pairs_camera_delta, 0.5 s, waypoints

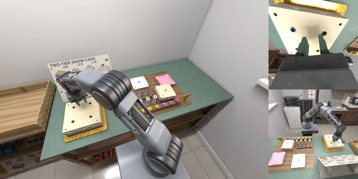R -338 77 663, -1 66 75, 80 -45 40, 32. Base. Camera 683, 0 -66 -75

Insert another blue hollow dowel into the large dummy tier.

position x=+186 y=-42 z=+36 rotation rx=+0.0 ry=+1.2 rz=+1.2
